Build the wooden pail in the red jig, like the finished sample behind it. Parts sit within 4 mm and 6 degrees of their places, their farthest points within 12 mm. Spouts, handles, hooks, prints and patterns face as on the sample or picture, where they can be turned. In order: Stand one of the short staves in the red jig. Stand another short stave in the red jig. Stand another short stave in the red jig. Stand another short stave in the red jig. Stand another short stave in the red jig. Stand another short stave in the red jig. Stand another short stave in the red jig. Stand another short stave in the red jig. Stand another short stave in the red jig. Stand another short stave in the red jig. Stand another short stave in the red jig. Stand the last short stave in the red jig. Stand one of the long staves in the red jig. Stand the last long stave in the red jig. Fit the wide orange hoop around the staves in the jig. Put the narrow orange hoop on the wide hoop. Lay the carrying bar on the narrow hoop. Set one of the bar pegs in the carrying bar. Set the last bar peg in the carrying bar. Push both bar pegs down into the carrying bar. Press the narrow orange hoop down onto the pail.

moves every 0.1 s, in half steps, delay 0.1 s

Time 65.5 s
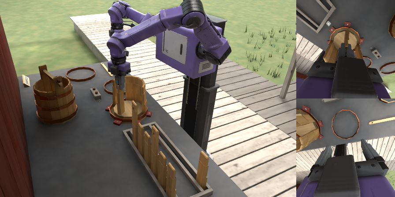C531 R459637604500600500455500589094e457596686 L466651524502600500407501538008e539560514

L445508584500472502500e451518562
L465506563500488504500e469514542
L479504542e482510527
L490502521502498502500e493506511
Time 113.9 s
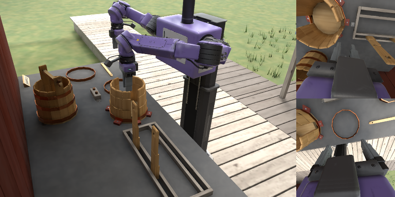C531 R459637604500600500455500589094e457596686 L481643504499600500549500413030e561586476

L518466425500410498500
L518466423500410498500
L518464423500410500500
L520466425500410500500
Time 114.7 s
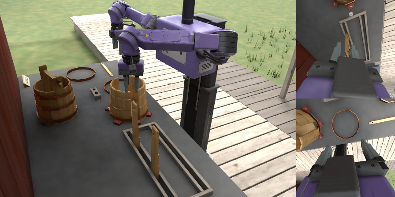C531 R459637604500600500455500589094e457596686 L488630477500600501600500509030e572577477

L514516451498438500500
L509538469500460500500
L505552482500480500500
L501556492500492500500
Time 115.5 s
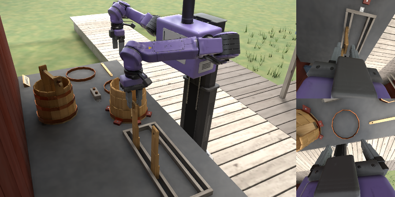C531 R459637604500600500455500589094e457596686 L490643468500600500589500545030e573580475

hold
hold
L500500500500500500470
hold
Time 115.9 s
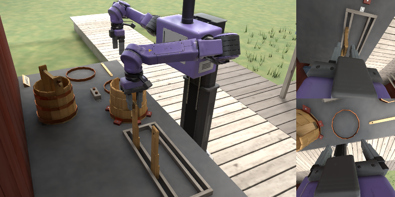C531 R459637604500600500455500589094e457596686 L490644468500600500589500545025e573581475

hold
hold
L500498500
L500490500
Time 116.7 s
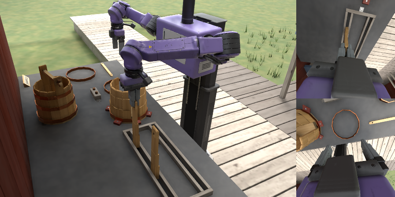C531 R459637603500600500455500589094e457597686 L490635468500600500590500544009e573579476

L500436524500526500500
L500458544500548500500
L501480562500566500500
L502500574500580500500
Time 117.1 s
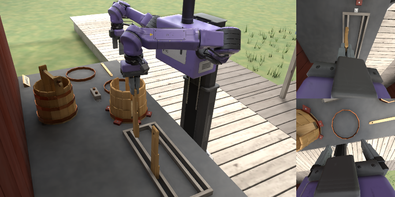C531 R459637604500600500455500589094e457596686 L490628475500600500598500520009e574576478

L504510579500586500500
L504516581500588500500e497520492
L502514580502588500500e491522491
L502516580502588500500e489522491
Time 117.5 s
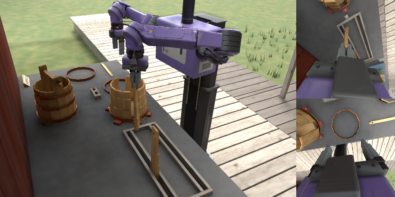C531 R459637604500600500455500589094e457597686 L490630489500600499594500466009e573579476

L502514580502586500500e482516495
L501516582500586500500e478516496
L499514584500582500500
L491514582500566500500
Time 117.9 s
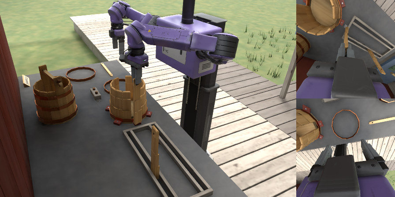C531 R459637604500600500455500589094e457597686 L491633504500600499563500422009e569581476

L486514575502546500500
L483510557502524500500
L487508537500510500500
L492504519
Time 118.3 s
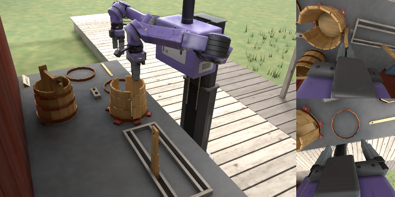C531 R459637604500600500455500589094e457597686 L488635516500600500545500411009e563581478

hold
hold
hold
L498500504
L495500508
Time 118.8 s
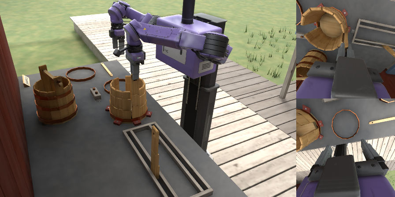C531 R459637604500600500455500589094e457597686 L488635516500600500545500411009e562581478

L495502512502502500500
L495502512
L497508508
L498514504
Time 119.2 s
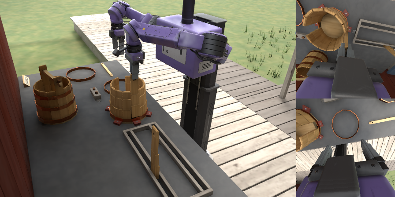C531 R459637604500600500455500589094e457597686 L487636518500600501545500410009e561581478

L500522502
L500524502e496516494
L500524500e496518494
L500520500
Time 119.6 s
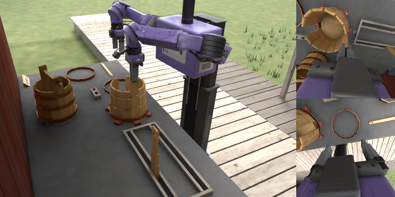C531 R459637604500600500455500589094e457597686 L487640518500600500545500410009e560583478

hold
hold
hold
L500500500500500500522
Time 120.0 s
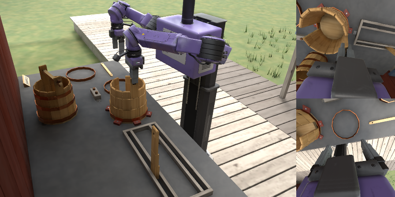C531 R459637604500600500455500589094e457597686 L487642518500600500545500410009e560584477

hold
hold
hold
hold
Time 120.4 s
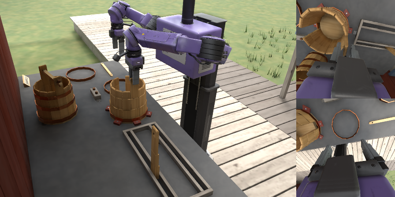C531 R459637604500600500455500589094e457597686 L486642518500600500545500410031e560584477

L502488500
L502474498500498500500
L503454492500494500500
L506442478500490500500
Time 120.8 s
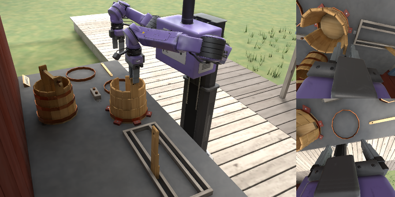C531 R459637604500600500455500589094e457597686 L487638518500600501546500411031e561582478

L512446453500476500500
L520462423500464500500
L526480398500450500500e558502483
L532490380500442500500e562510481
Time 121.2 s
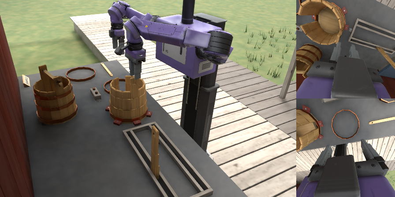C531 R459637604500600500455500589094e457597686 L490630506500600501562501422031e569579477

L534494372498436500500e560514483
L534494370498436498500
L534492370498436498500
L534494370500436498500
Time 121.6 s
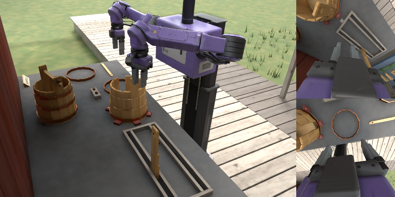C531 R459637604500600500455500589094e457597686 L496629483500600501588500452031e579582474

L534494370498436500500
L534494370498436500500
L532492370498436500500e514508497
L532494370498436500500e504510496
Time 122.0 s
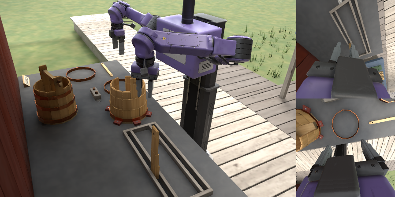C531 R459637604500600500455500589094e457597686 L502628459500600501600500491031e584582474

L532494370498436498500e494508498
L532496374498436498500
L529506386498442500500
L526520406498452500500
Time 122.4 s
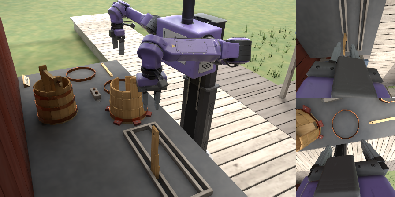C531 R459637603500600500455500589094e457597686 L508628435500600501594500534031e582584473

L517542433498468500500
L509558461498480500500
L501564482
L500558494
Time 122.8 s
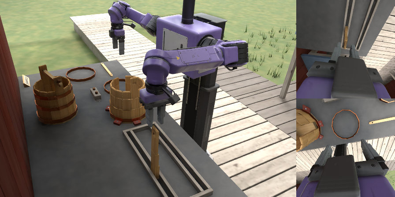C531 R459637603500600500455500589094e457597686 L510636428500600500589500545031e581587472

L500546500
L500536500
L500522500
hold
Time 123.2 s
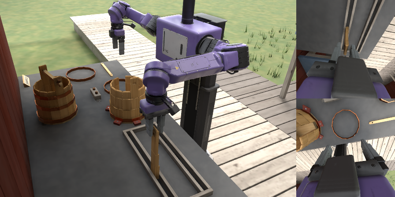C531 R459637604500600500455500589094e457597686 L510643427500600500589500545031e582589471

hold
hold
L500498502500500500470
hold
hold
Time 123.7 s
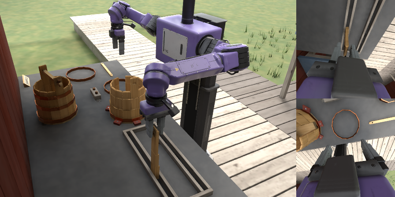C531 R459637604500600500455500589094e457597686 L510644428500600500589500545013e582589471

hold
L500498500
L500488500
L500474500
L500448500e494488504
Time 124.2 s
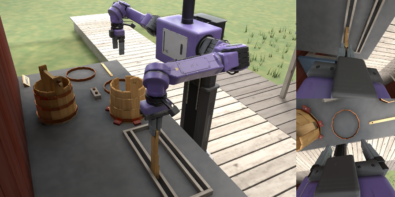C531 R459637603500600500455500589094e457597686 L510642427500600500589500545009e582588471

L498428504e489478507
L489422515500494500500e487472511
L477430532500490500500e483468513
L459452559500482500500e481470513
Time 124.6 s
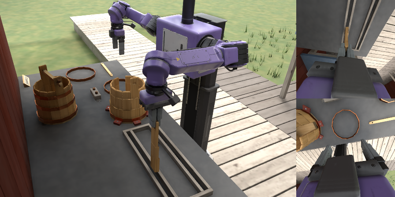C531 R459637603500600500455500589094e457596686 L509631429500600500588500547009e580584473

L443476580500476500500e479472514
L432492597500470500500e473470516
L427498605500468500500e465470517
L425500606500466500500e458470521
